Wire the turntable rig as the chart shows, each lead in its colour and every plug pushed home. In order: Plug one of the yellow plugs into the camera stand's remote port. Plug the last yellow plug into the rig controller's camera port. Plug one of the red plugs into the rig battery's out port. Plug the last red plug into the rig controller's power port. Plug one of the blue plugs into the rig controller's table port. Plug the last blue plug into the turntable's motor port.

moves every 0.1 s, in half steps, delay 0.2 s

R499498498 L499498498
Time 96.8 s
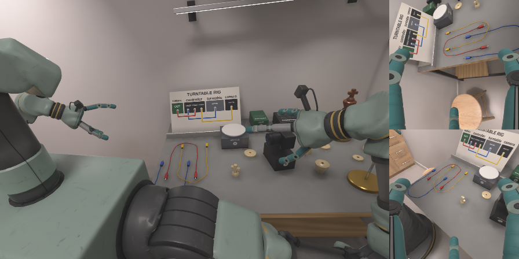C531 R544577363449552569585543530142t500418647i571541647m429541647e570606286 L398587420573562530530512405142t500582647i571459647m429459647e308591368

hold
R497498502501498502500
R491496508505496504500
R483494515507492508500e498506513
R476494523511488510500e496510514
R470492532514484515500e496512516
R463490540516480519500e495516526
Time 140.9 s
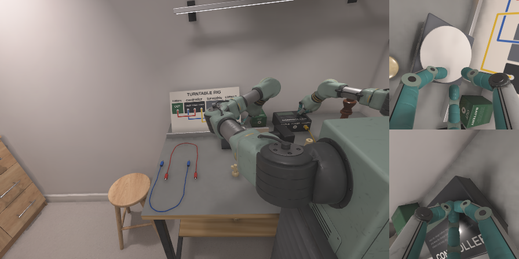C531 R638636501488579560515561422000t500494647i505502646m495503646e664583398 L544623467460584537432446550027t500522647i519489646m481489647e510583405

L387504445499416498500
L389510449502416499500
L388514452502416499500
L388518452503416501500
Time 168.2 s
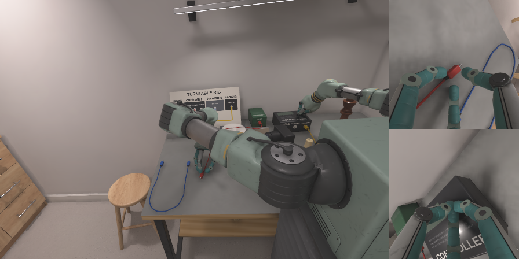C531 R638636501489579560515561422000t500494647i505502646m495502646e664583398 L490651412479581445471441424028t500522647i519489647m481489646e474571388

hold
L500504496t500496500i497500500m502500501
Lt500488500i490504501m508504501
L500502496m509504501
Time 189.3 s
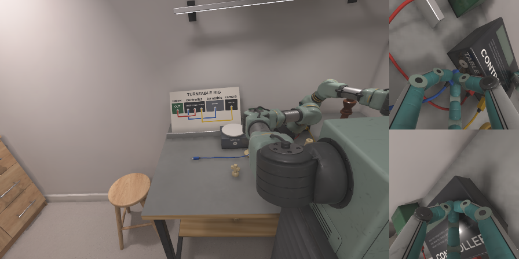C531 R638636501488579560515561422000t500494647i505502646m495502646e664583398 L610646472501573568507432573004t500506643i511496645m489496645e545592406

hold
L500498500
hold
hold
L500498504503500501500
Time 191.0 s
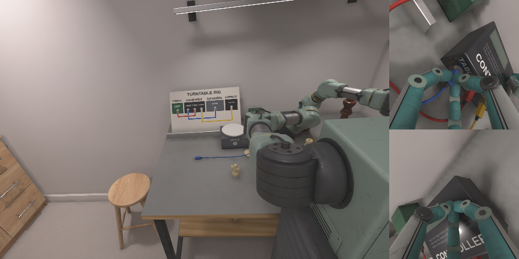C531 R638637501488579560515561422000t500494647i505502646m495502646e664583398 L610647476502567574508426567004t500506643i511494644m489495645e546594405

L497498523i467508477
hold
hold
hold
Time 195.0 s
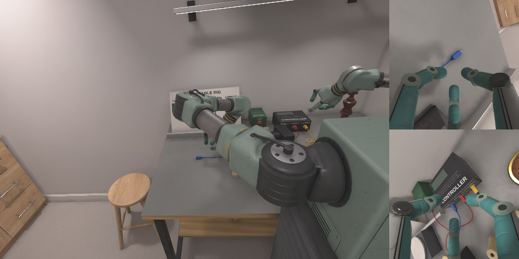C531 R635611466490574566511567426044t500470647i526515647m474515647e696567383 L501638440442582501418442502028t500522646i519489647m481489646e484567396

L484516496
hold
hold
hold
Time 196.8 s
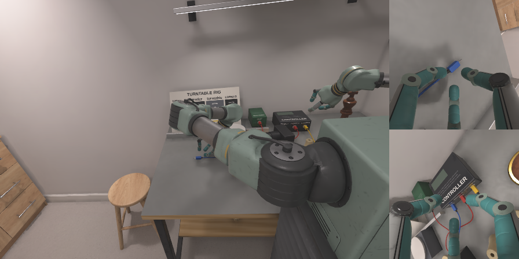C531 R635611466490574566511567426044t500470647i526515647m474515647e696567383 L494645439441581500419441501028t500522646i519489647m481489646e481572393

L471538498
L478530499
L485518497
hold
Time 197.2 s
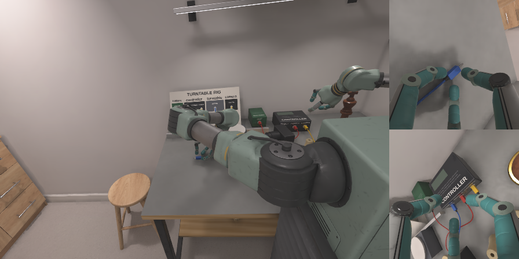C531 R635611466490574566511567426044t500470647i526515647m474515647e696567383 L490651440441581500419441501028t500522646i519489647m481489646e479576392

hold
Lt500496500i497501500m502501501
Lt500489501i491505501m509505501
Lt500489500
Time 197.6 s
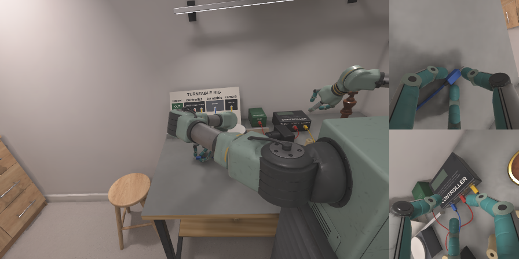C531 R635610466490574566511567426044t500470647i526515647m474515647e696567383 L488653440441581501419441502026t500522646i518490646m481490646e478578391

Lt500497498i495502498m504501498
Lt500491494i487506492m513506492
Lt500485490i477511484m523511484
L501494497t500481489i473513480m527514481
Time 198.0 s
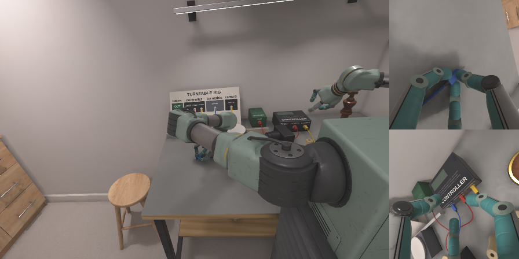C531 R635611466490574566511567426044t500470647i526515647m474515647e696567383 L488653440441581501419441502011t500512647i513495647m487494647e478578391

L501488497m526512481
L501476497t500486492
L501458497i473511480m527510481
L501440497t500489494
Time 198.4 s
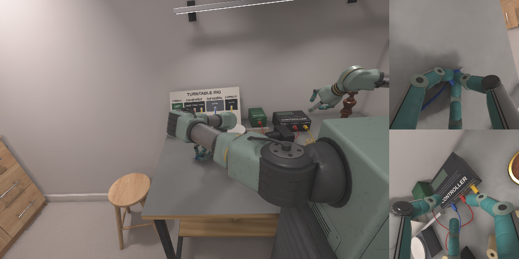C531 R635611466490574566511567426044t500470647i526515647m474515647e696567383 L488653440441581501419441501004t500507642i511497645m488497645e478578391

L502448496t500490494i472510480
L502464496
hold
Lm528510480
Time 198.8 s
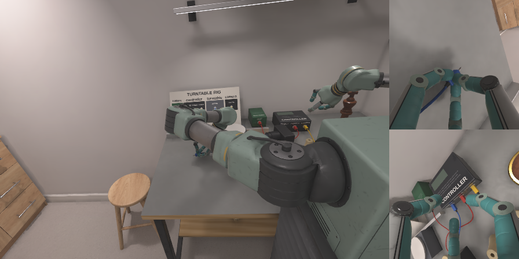C531 R635611466490574566511567426044t500470647i526515647m474515647e696567383 L488647440441581501419441502003t500505642i511497645m488497645e477574391

hold
Li471509479m528509480
L502494499500502500500
L511476503500508496500
L525458506498518489500
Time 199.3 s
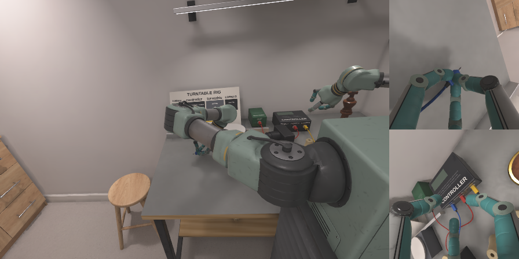C531 R635611466490574566511567426044t500470647i526515647m474515647e696567383 L488645440441581501419441502003t500505642i511497645m488497645e477573391

L554442513497532483500t500492495i470509478m529509479
L584440513495544480500
L614452505497556479500m530509479
L634468491499562482500t500492496
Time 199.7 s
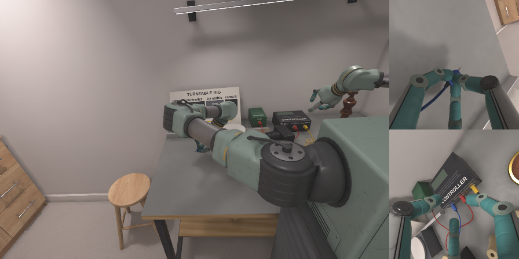C531 R635611466490574566511567426044t500470647i526515647m474515647e696567383 L491641441445583504417445508003t500505642i511497645m488496645e476570390

L644496476505558493500i469509478
L643518467509554504500t500493496
L629532467513556514500
L608536471516564519500i469508478m530508478
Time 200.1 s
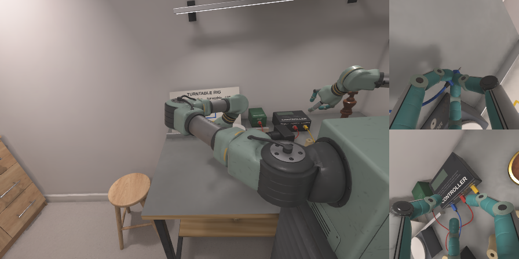C531 R635611466490574566511567426044t500470647i526515647m474515647e696567383 L506635442455588516417452530003t500505642i511497645m489496645e478569392

L581534480518572519500t500494496
L558530489517576518500t500494497m530508479
L537522499518578515500i470508478
L525518506519580512500t500495497
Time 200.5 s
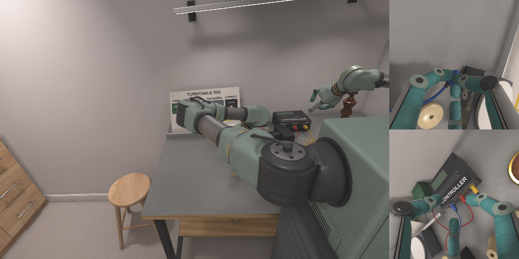C531 R635611466490574566511567426044t500470647i526515647m474515647e696567383 L527641438458582538437443553003t500505642i511496645m489496645e486573397

L516516512519580512500i469508478
L511514515519580510500
L505510516518574508500t500495498
L502508515517566506500i469507478m530507479
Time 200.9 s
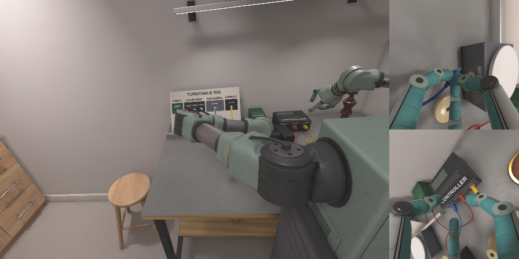C531 R635611466490574566511567426044t500470647i526515647m474515647e696567383 L532644439470576557463435566003t500505642i511496645m489496645e482581393

L500504512514554504500t500496498
L499502510513542502500
L500500507507528500500
hold
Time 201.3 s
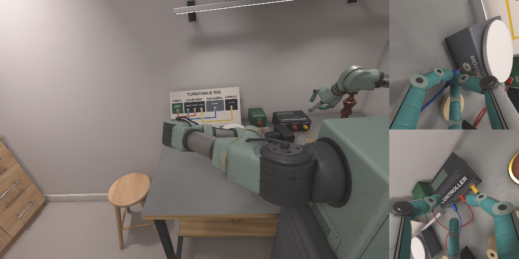C531 R635611466490574566511567426044t500470647i526515647m474515647e696567383 L534646442494569572494428569003t500505642i511496645m489496645e472584385

Lm531507479
Lt500497499
hold
hold
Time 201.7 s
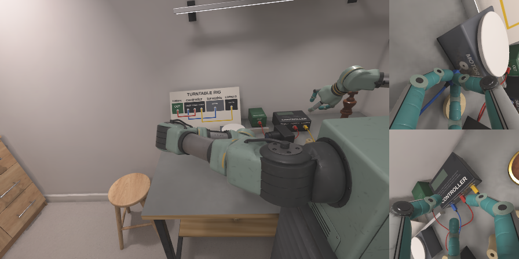C531 R635611466490574566511567426044t500470647i526515647m474515647e696567383 L534647444502567574502426567003t500505642i511496645m489496645e469584382

L504498502498500501500i468506477
L505498509t500498499m531506478
L507498512496500500500
L505496513
L503496512500500500500
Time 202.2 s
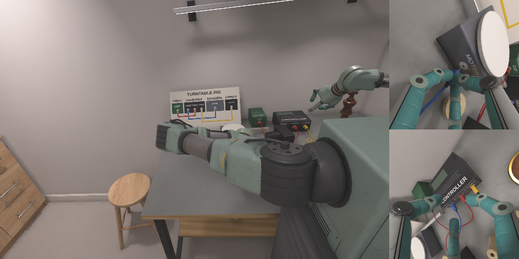C531 R635611466490574566511567426044t500470647i526515647m474515647e696567383 L534647444502567574503426567003t500505643i511496645m489496645e469584382

L501498513503500501500t500499500
L501498513504500500500m532506478
L501498513504500500500
L502498515
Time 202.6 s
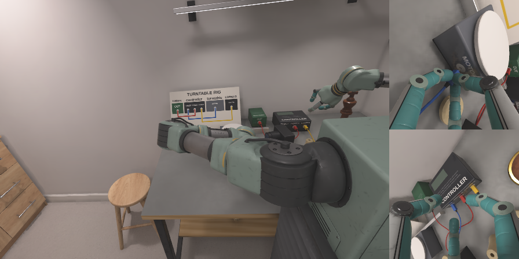C531 R635611466490574566511567426044t500470647i526515647m474515647e696567383 L535647446502568573503427568003t500505642i511496645m489496645e470583383

L502498515
L501498518t501500500
L502498520
L501496522
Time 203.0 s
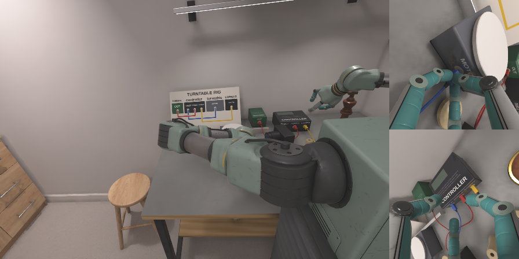C531 R635610466490574566511567426044t500470647i526515647m474515647e696567383 L535647448502567574503426567003t500505642i511495645m489495645e470584384

L501496522t500501501
hold
L500496516
hold
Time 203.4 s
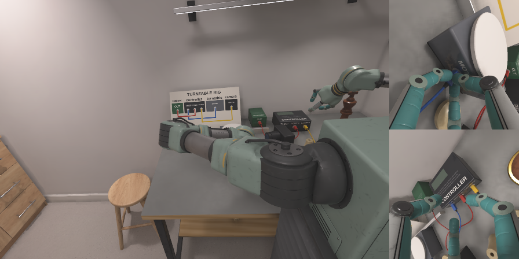C531 R635610466490574566511567427044t500470647i526515647m474515647e696567383 L535647449502567574503426567003t500505642i511495645m489494645e471584384

hold
hold
hold
L500496512t500489492i475514482m524514483
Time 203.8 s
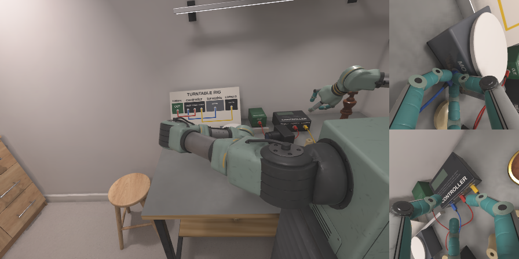C531 R635610466490574566511567427044t500470647i526515647m474515647e696567383 L535647450503567574503426567004t500505643i511494645m489494645e471584385

L500496504t500494496i487507493m512507493
L501496497t500501500i499500500m501500500
L500494493t500503501i501499500m499499500
L502488487i500499500m500499500
L501478478t500504501i500499499m499499499
L499462470t500502501
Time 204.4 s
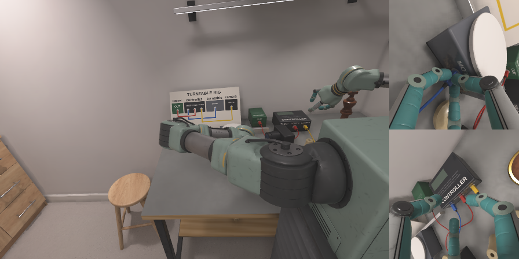C531 R635611466490575566511567426044t500470647i526515647m474515647e696567383 L535647450502567574503426567006t500504642i513494646m488493645e471584385

L495444464496500500500t500512502i506495500m493495500
L486428464488498500500t500510503i505495501m494496502
L466416462477494500500t500513503i506495501m493496502
L444406459466492501500t500509502
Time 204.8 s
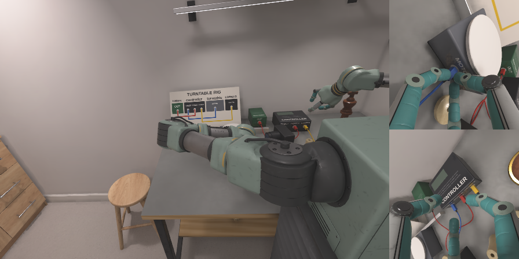C531 R635611466490574566511567426044t500470647i526515647m474515647e696567383 L535643447503567574503426567012t500510643i515493645m486492645e469582383

L421408456465490500500t500507501i503498500m497498500
L402412455469488499500t500505500i503499500m497498500
L391420460480486498500t500503500
L382426465488484500500t500503500i503499500m497499500
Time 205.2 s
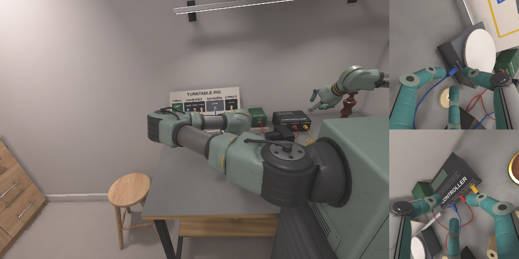C531 R635611466490574566511567426044t500470647i526515647m474515647e696567383 L528630441500576565500435576031t500523646i520488646m479488646e464570378

L379434471496484500500
L377440477496486500500t500503500i502498500m498499500
L384448480495488499500
L395456483493490500500t500502500i502499500m498499500
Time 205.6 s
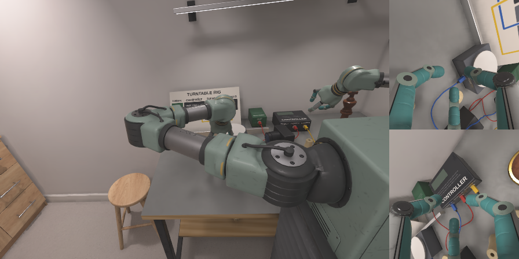C531 R635610466490574566511567426044t500470647i526515647m474515647e696567383 L511619435496582558494442581038t500527646i523487646m476487646e453564364

L412466484493492500500m498499500
L430472487493494500500
L456482491
hold
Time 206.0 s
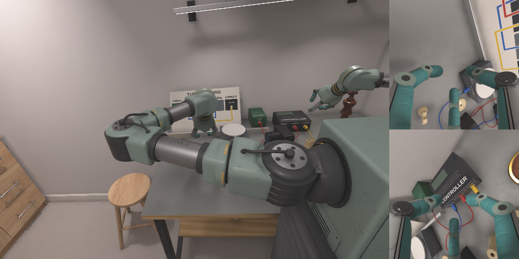C531 R635611466490574566511567426044t500470647i526515647m474515647e696567383 L494612432493583555489445583043t500530646i525485646m475486646e447564351

L491494496
hold
hold
hold
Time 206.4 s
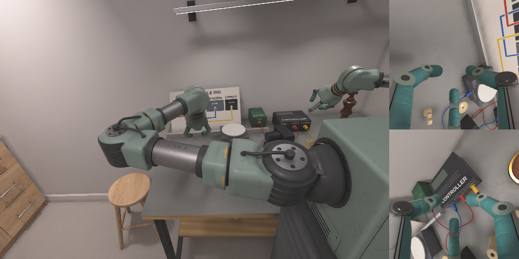C531 R635611466490574566511567426044t500470647i526515647m474515647e696567383 L488611432493585553488447584044t500530646i526485646m474485646e446564348

hold
hold
hold
hold
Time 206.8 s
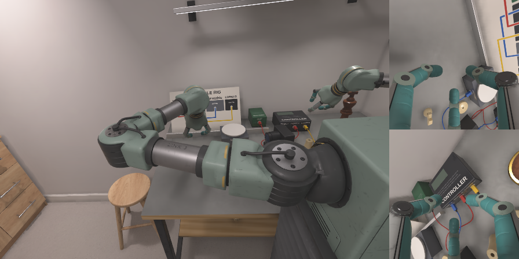C531 R635611466490574566512567426044t500470647i526515647m474515647e696567383 L488611431492585553487447584044t500530646i526485646m474485646e446564347

hold
hold
hold
hold
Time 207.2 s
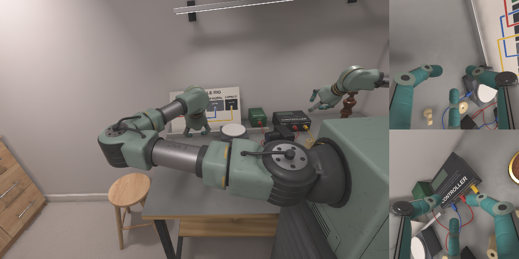C531 R635611466490574566512567426044t500470647i526515647m474515647e696567383 L488611432492585553487447584044t500530646i526485646m474485646e446564347

done
